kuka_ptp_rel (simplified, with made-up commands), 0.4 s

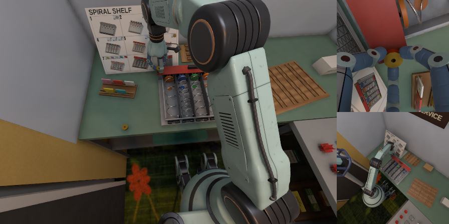R joints -20 37 68 -2 71 -112, 531 208 88, -10 0 -99, -67 74 7, 22, tips 0 -18 145, 17 9 146, -16 10 146. Torso joints 174. Base. Camera 39 204 602, 42 -4 -90, -9 -100 0

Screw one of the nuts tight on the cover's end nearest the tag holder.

PTP_REL {A1 1.03, A2 -2.73, A3 5.23, A4 2.97, A5 -6.06, A6 46.61}
GRIP(7.2)
